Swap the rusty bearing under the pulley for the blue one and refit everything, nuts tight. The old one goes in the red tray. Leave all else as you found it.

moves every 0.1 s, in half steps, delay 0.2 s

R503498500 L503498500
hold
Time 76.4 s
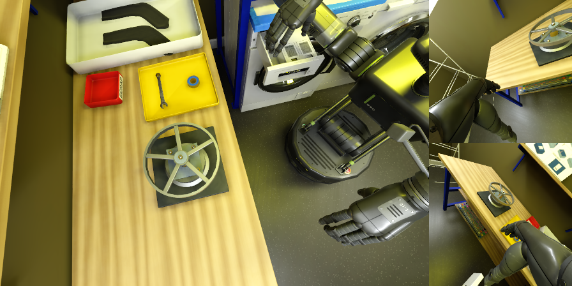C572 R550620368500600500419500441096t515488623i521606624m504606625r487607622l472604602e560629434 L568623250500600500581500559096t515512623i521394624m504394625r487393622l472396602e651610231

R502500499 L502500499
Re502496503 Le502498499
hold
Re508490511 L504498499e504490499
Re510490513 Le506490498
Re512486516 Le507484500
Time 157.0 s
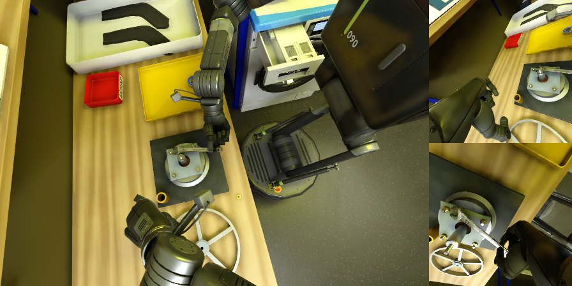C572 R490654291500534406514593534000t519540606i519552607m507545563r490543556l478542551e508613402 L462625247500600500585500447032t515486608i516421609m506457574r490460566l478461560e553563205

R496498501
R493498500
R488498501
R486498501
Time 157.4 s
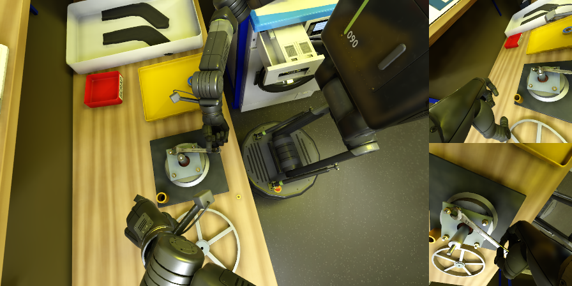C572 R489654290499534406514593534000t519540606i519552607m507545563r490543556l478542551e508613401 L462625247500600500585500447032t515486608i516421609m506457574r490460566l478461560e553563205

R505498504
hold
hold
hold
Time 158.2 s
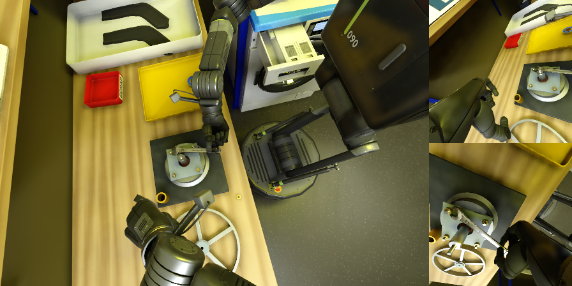C572 R489654291499534406514593534000t518540605i519552607m507545563r490543556l478542551e508614401 L462624247500600500585500447032t515486608i516421609m506457574r490460566l478461560e553563205

R508496504
hold
R504496502
hold
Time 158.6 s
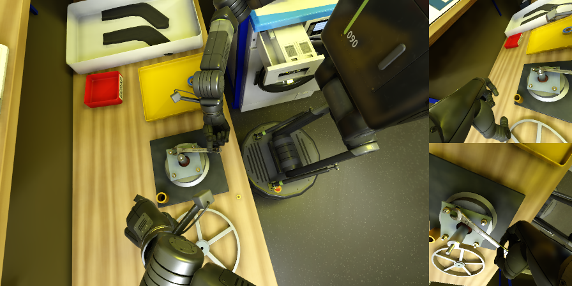C572 R490653291499534406514593534000t518540605i519552607m507545563r490543556l478542551e508614401 L462625247500600500585500447032t515486608i516421609m506457574r490460566l478461560e553563205

hold
R501498502
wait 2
R498500501501500502500e506510495
hold
R499500498
R497496500
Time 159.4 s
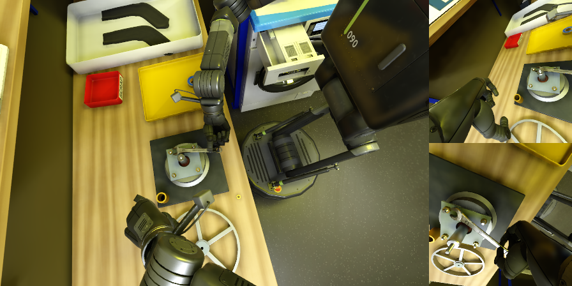C572 R490653291499535406514593534000t518540605i519552607m507545563r490543556l478542551e509614401 L462625247500600500585500447032t515486608i516421609m506457574r490460566l478461560e553563205

hold
R498496504
hold
R500498503
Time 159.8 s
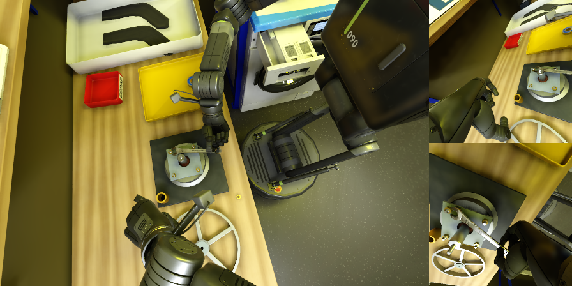C572 R489654290499535406514593534000t518540605i519552607m507545563r490543556l478542551e509615400 L462625247500600500585500447032t515486608i516421609m506457574r490460566l478461560e553563205

R500498500
R500498497
hold
R498498501
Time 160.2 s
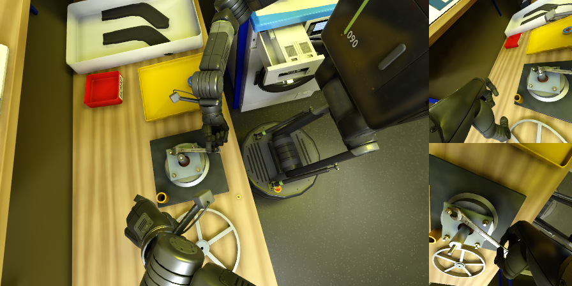C572 R489654291499535406514593534000t518540605i519552607m507545563r490543556l478542551e509615400 L462625247500600500585500447032t515486608i516421609m506457574r490460566l478461560e553563205

R497498502
R495498504
R496496501
R493496500
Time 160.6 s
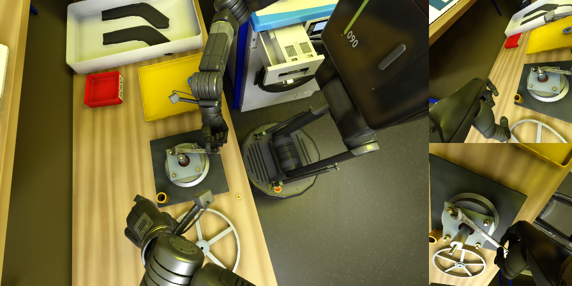C572 R488654290499535406514593535000t518540605i519552607m507545563r490543556l478542551e509615400 L462625247500600500585500447032t515486608i516421609m506457574r490460566l478461560e553563205

R492498499
R492498499
R494498499
R497498502
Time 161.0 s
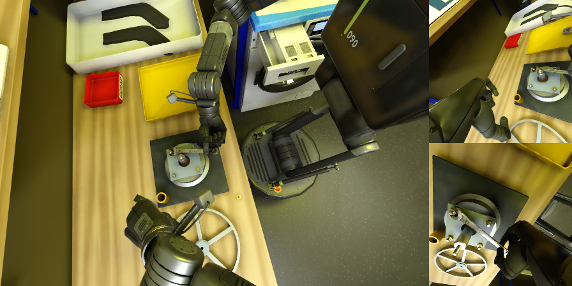C572 R487654290499535406514593534000t518540605i519552607m507545563r490543556l478542551e508615399 L462625247500600500585500447032t515486608i516421609m506457574r490460566l478461560e553563205

R500498503
hold
hold
hold
R500498507500496500500
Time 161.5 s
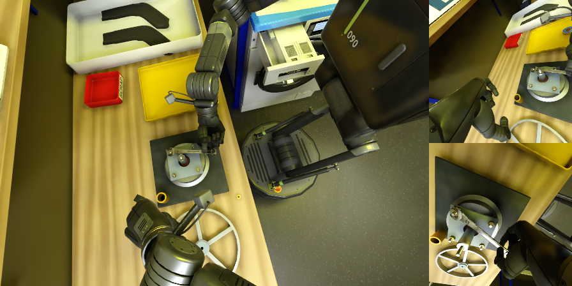C572 R486654290499535406514593534000t518540605i519552607m507545563r490543556l478542551e508614399 L462625247500600500585500447032t515486608i516421609m506457574r490460566l478461560e553563205

R501498514498490501500t503523485i506477479
R499498523498482501500
R499498528500476500500
R497496530500474500500
R495498534500474500500
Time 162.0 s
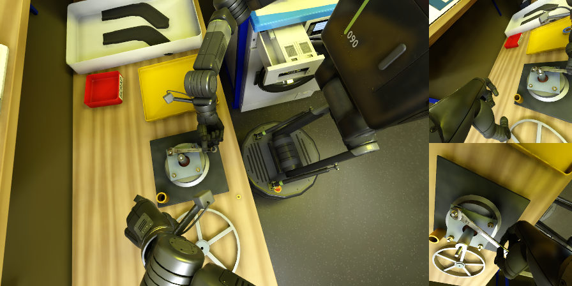C572 R486654291503535406512593535000t518540605i519552607m507545563r490543556l478542551e508614401 L462625246500600500585500447032t515486608i516421609m506457574r490460566l478461560e553563205

R493498538500474500500t503524482i506477478
R493498540501474502500
R490498540501474502500
R489498538500474500500
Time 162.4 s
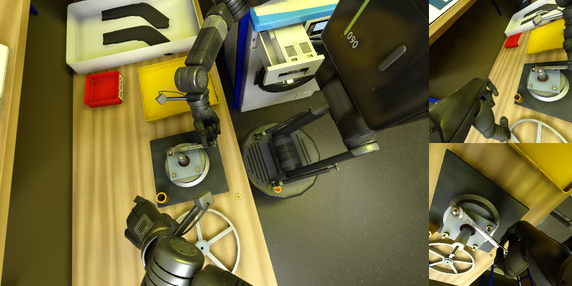C572 R486654296522534409505593536000t518539607i519552607m507545563r490543556l478542551e507612403 L462625246500600500585500447032t515486608i516421609m506457574r490460566l478461560e553563205

R488498534500474500500
R487498532501474502500
R485498531501474502500
R484498529500474500500
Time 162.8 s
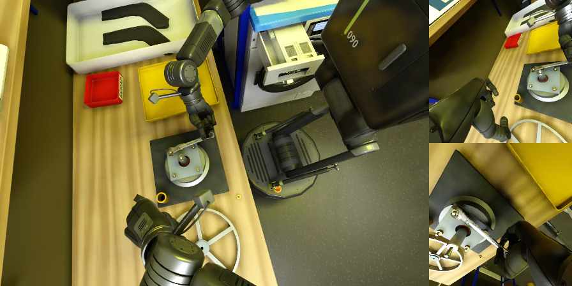C572 R485653302536534413500593536000t518539606i519552607m507545563r490543556l478542551e506609404 L462624247500600500585500447032t515486608i516421609m506457574r490460566l478461560e553563205

R487498522500480500500
R491498514500486500500
R496498508501492502500
hold
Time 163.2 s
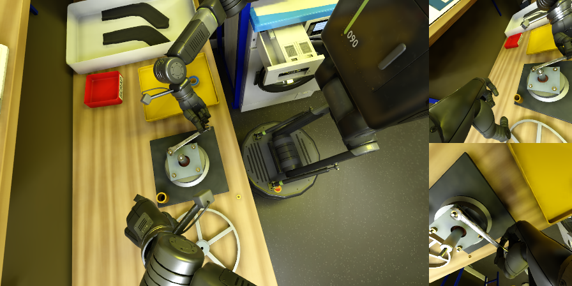C572 R483654308551534421493593536000t518539606i519552607m507545563r490543556l478542551e504607403 L462625247500600500585500447032t515486608i516421609m506457574r490460566l478461560e553563205

R500498500500498500500
hold
hold
R506498508
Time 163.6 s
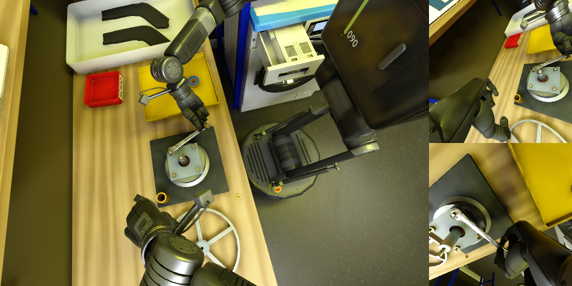C572 R482654309554535424491593536000t518539606i519552607m507545563r490543556l478542551e504607402 L462625247500600500585500447032t515486608i516421609m506457574r490460566l478461560e553563205

R514496515
R519488519
R517480517
R517474510498504501500
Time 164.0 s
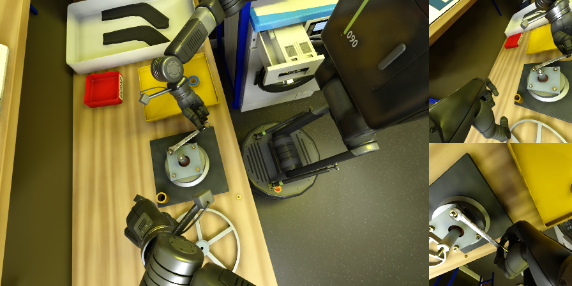C572 R482654310555535424491593536000t518539606i519552607m507545563r490543556l478542551e504607403 L462625247500600500585500447032t515486608i516421609m506457574r490460566l478461560e553563205

R517474503498508501500e500488520
R521482495498512501500e503494518
R526492488501516502500
R539500481501522502500
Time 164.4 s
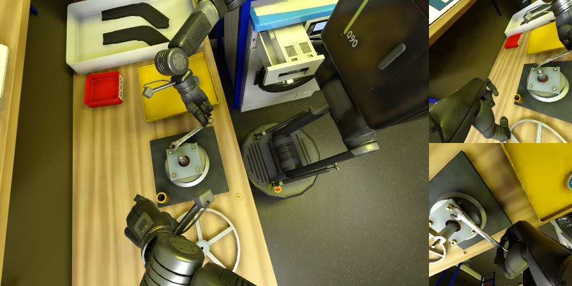C572 R486650312552535422492593536000t518539606i519552607m507545563r490543556l478542551e505606408 L462624247500600500585500447032t515486608i516421609m506457574r490460566l478461560e553563205

R548500474500528503500
R557502470498534504500
R561502468498536504500
R562502466498536504500
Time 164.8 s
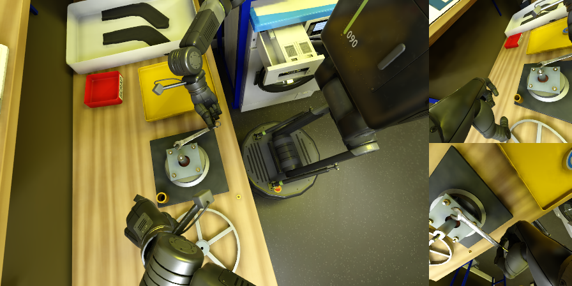C572 R492649308540535416496593537000t518539606i519552607m507545563r490543556l478542550e507607411 L462625247500600500585500447032t515486608i516421609m506457574r490460566l478461560e553563205

R561502468498536501500
R553502471498532501500e526542485
R544500475498524501500e562582469
R533502481500520503500e587604460
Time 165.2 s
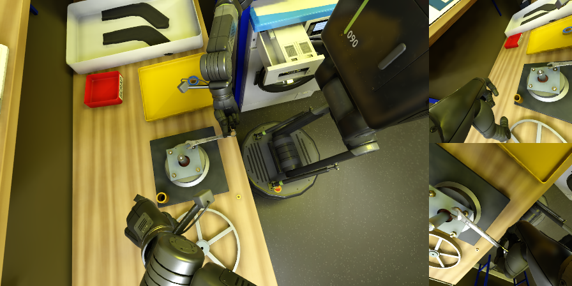C572 R503650301517535408503593536000t518539606i519552607m507545563r490543556l478542550e512612412 L462624247500600500585500447032t515486608i516421609m506457574r490460566l478461560e553563205

R526510488498518501500e590592461
R515518494498512501500e567560473
R506524498500506500500e544534485
R500520500e527518490
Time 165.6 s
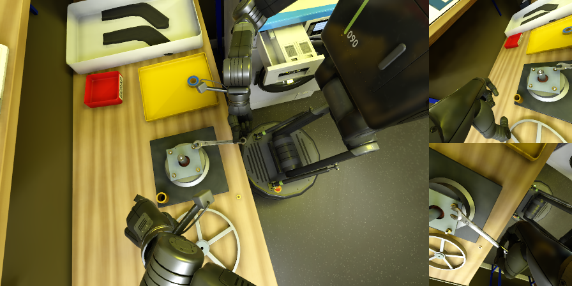C572 R509650297504535406507593535000t518540606i519552607m507545563r490543556l478542550e526629405 L462625247500600500585500447032t515486608i516421609m506457574r490460566l478461560e553563205

R500510500e520512493
R501502502e512508496
hold
hold
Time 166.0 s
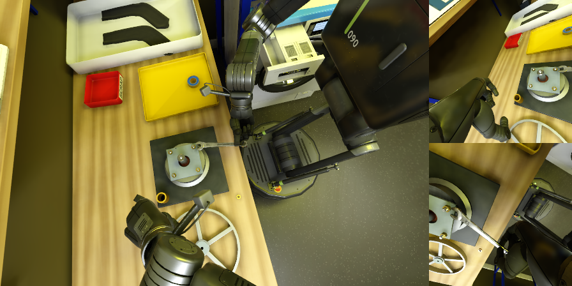C572 R510655296500534406508594534000t518540606i519552607m507545563r490543556l478542550e533634403 L462624247500600500585500447032t515486608i516421609m506457574r490460566l478461560e553563205

hold
R501498502t503523484
hold
R498498501498502501500e509506496
Re515512494
R498498501498502501500e520514493
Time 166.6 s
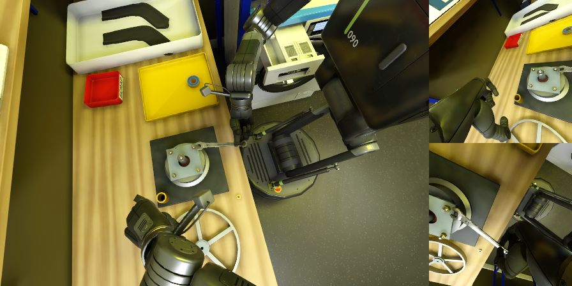C572 R510655296500535406508594534000t518539606i519552607m507545563r490543556l478542550e533635402 L462625247500600500585500447032t515486608i516421609m506457574r490460566l478461560e553563205

R498498501498502501500e520512493
Re518510491
R497498500498502501500
R496498501e514510489
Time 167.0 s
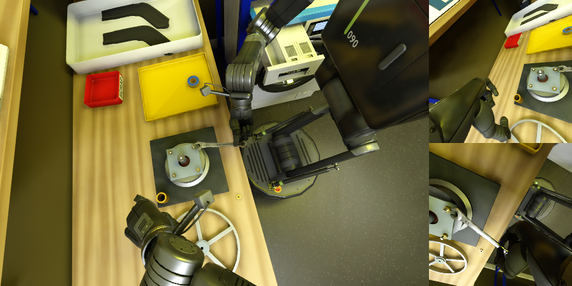C572 R509655296499533406508594533000t518539606i519552607m507545563r490543556l478542550e537637401 L462624247500600500585500447032t515486608i516421609m506457574r490460566l478461560e553563205

R493498500e515510486
R493498500e514510485
R492498499e509508486
R490498500e508508484
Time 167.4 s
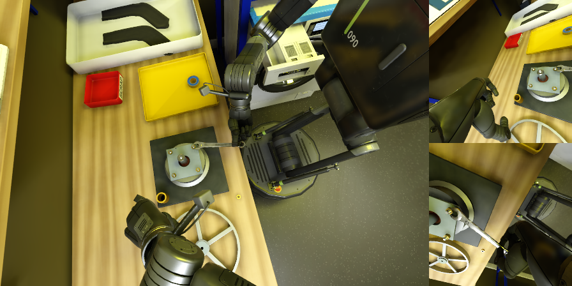C572 R508655296498533406508594533000t518539606i519552607m507545563r490543556l478542550e540639399 L462625247500600500585500447032t515486608i516421609m506457574r490460566l478461560e553563205

R490496500e508506484
R493496500e511506484
R496498501e512506486
Re515508486
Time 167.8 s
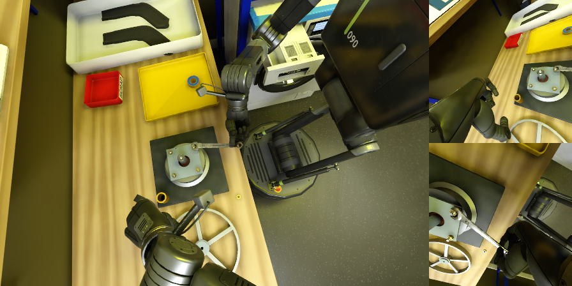C572 R506655295498533406508594533000t518539606i519552607m507545563r490543556l478542550e541640396 L462625247500600500585500447032t515486608i516421609m506457574r490460566l478461560e553563205

hold
Re508504491
hold
hold
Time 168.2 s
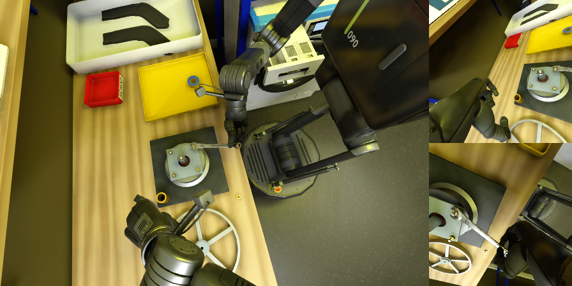C572 R505655295498533406508594533000t518539606i519552607m507545563r490543556l478542550e544642393 L462625247500600500585500447032t515486608i516421609m506457574r490460566l478461560e553563205

R499498508500494500500
R499498516500488500500
R498498524500482500500
R499498528500478500500
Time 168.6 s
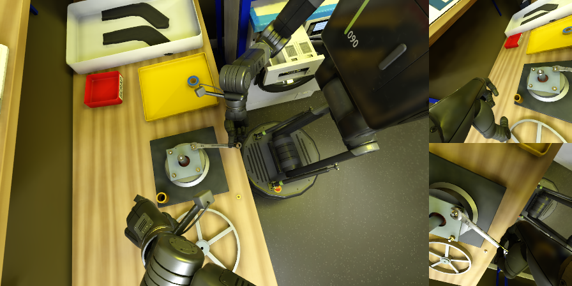C572 R506655295499533406508594533000t518539606i519552607m507545563r490543556l478542550e544642393 L462625246500600500585500447032t515486608i516421609m506457574r490460566l478461560e553563205

R495498531500474500500
R495498536500474500500
R494498539500474500500
R491498539498474501500
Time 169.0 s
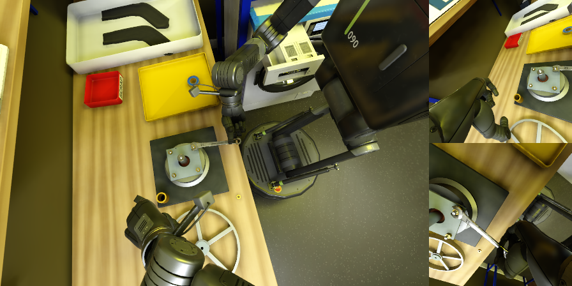C572 R506655299513533406504594534000t518539606i519552607m507545563r490543556l478542550e541640396 L462625246500600500585500447032t515486608i516421609m506457574r490460566l478461560e553563205

R490498537500474500500
R489498536501474502500
R488498534501474502500
R487498532500472500500
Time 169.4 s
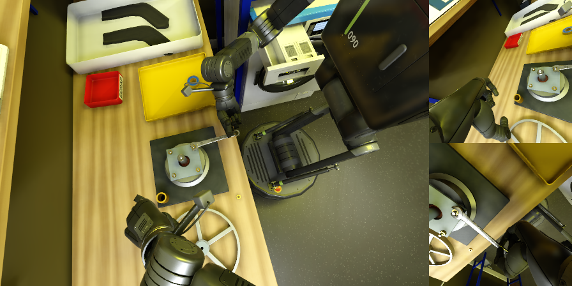C572 R505655305530532410498594533000t518539606i519552607m507545563r490543556l478542550e536637401 L462625247500600500585500447032t515486608i516421609m506457574r490460566l478461560e553563205

R485498531500474500500
R484498529500474500500
R487498522498480501500
R492498516498484501500
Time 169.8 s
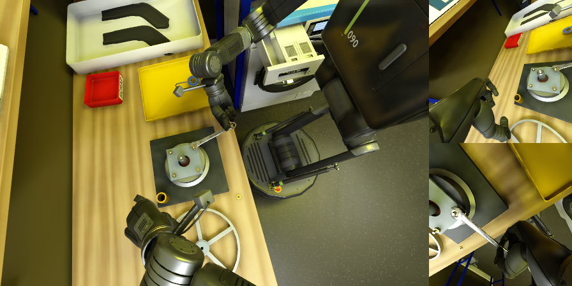C572 R504655310544533416492594533000t518539606i519552607m507545563r490543556l478542550e531634403 L462625247500600500585500447032t515486608i516421609m506457574r490460566l478461560e553563205

R496498508
R498498504501496502500
hold
hold
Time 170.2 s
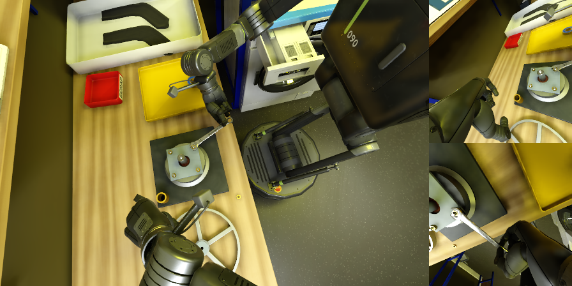C572 R501655315554532423488594531000t518539606i519552607m507545563r490543556l478542550e528632403 L462625247500600500585500447032t515486608i516421609m506457574r490460566l478461560e553563205

hold
R504498499500502500500
R508498501500506500500
R516496508
R521492519
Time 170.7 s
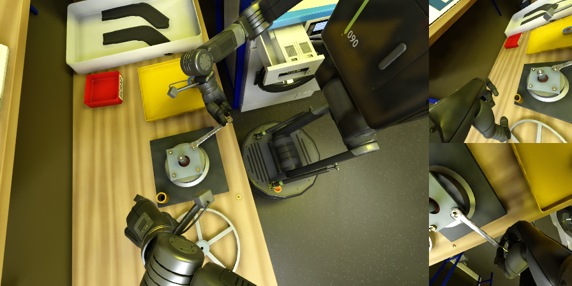C572 R501655315554533423487594531000t518539606i519552607m507545563r490543556l478542550e528631403 L462625247500600500585500447032t515486608i516421609m506457574r490460566l478461560e553563205

R520480517
R514470509500502500500
R510472493500506500500
R509482476497512500500
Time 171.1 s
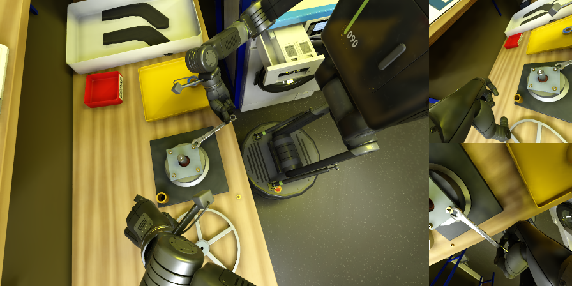C572 R505654317553533422488594532000t518539606i519552607m507545563r490543556l478542550e531632406 L462625247500600500585500447032t515486608i516421609m506457574r490460566l478461560e553563205

R515492456497518500500
R520496443500526500500
R527498425500532500500
R530500413500538500500
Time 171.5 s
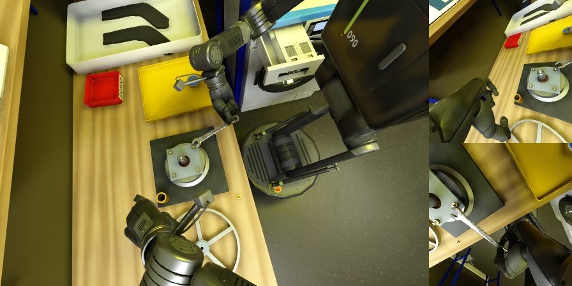C572 R506650312546532418491594532000t518539606i519552607m507545563r490543556l478542550e531633404 L462625247500600500585500447032t515486608i516421609m506457574r490460566l478461560e553563205

R530500406498540501500
R529498409498540501500
R527498415498538501500
R525498427500534500500
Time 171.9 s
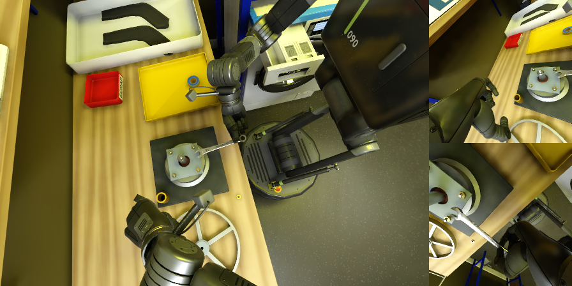C572 R511650295525533409499594533000t518539606i519552607m507545563r490543556l478542550e536639393 L462625247500600500585500447032t515486608i516421609m506457574r490460566l478461560e553563205

R520504446500526500500
R513508460500518500500e516506468
R506518481500510500500
R502522493
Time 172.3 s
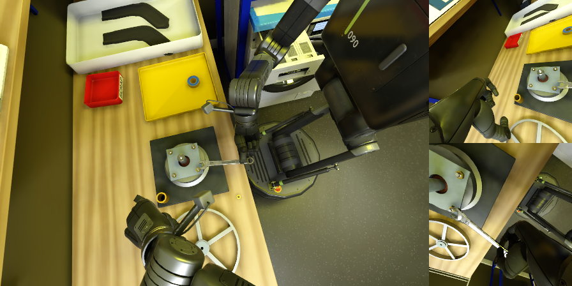C572 R514650280504532405507594532000t518539606i519552607m507545563r490543556l478542550e543642380 L462625246500600500585500447032t515486608i516421609m506457574r490460566l478461560e553563205

R501518502
R501508502
hold
hold
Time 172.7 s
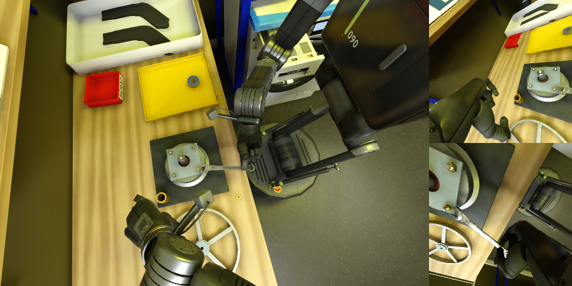C572 R515654276499532405508594532000t518539606i519552607m507545563r490543556l478542550e545643379 L462625247500600500585500447032t515486608i516421609m506457574r490460566l478461560e553563205

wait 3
R500498503
hold
R501498504
R501496504
hold
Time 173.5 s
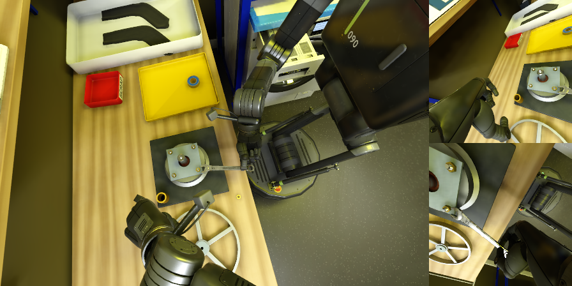C572 R515655276500532405508594532000t518539606i519552607m507545563r490543556l478542550e545643379 L462625247500600500585500447032t515486608i516421609m506457574r490460566l478461560e553563205

hold
R501498502
R498498501498502501500
R497500500498504501500
R496500501
R496498501
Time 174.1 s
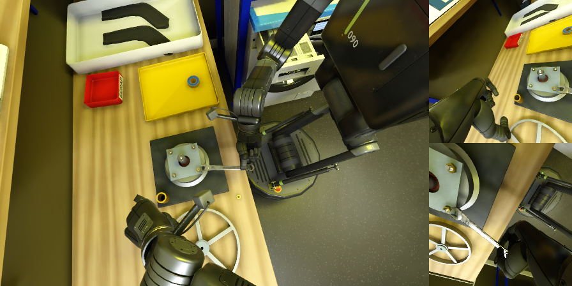C572 R515655277499532405508594532000t518539606i519552607m507545563r490543556l478542550e545643379 L462625247500600500585500447032t515486608i516421609m506457574r490460566l478461560e553563205

R496498501
R496498501
R491498502
R490496500
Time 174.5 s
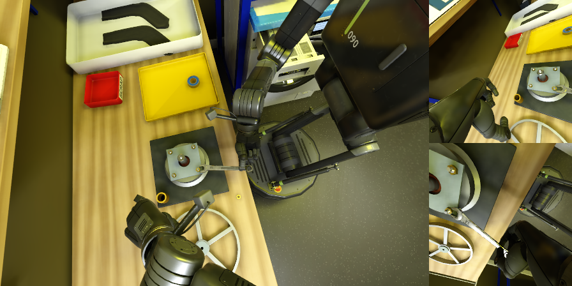C572 R513655276498532405509595531000t518539606i519552607m507545563r490543556l478542550e545643378 L462625247500600500585500447032t515486608i516421609m506457574r490460566l478461560e553563205

R490496500
R490498500
R493498500
R496498501
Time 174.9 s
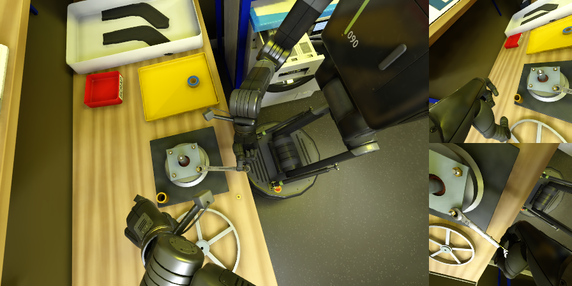C572 R511655276498532405509595531000t518539606i519552607m507545563r490543556l478542550e544642378 L462625247500600500585500447032t515486608i516421609m506457574r490460566l478461560e553563205

hold
R500498503
hold
hold
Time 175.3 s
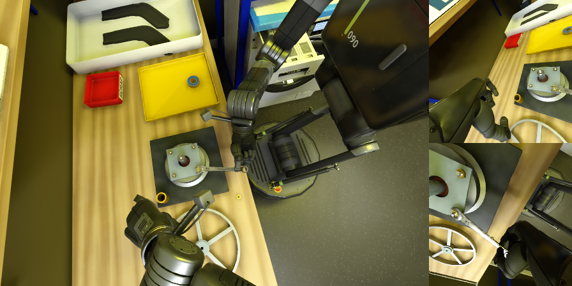C572 R510655276498532405509595531000t518539606i519552607m507545563r490543556l478542550e543642377 L462625247500600500585500447032t515486608i516421609m506457574r490460566l478461560e553563205

R500498507498496501500
R499498516498490501500
R498498524500482500500
R499496528500478500500
R495498531500474500500
R496500538501474502500
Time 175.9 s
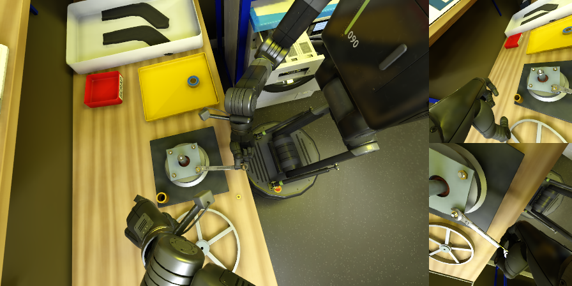C572 R510655278504531405506595531000t518539606i519552607m507545563r490543556l478542550e542642380 L462625246500600500585500447032t515486608i516421609m506457574r490460566l478461560e553563205

R493498540501474502500
R491498539500474500500
R490498537500472500500
R489498536500474500500
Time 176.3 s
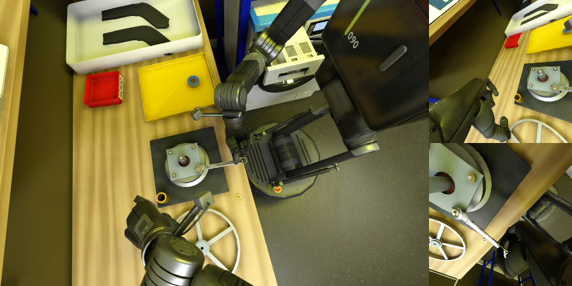C572 R510655283520532407500595532000t518539606i519552607m507545563r490543556l478542550e537640384 L462625246500600500585500447032t515486608i516421609m506457574r490460566l478461560e553563205

R488498534500474500500e468482521
R487498532500474500500
R485498531500474500500
R486498528500474500500
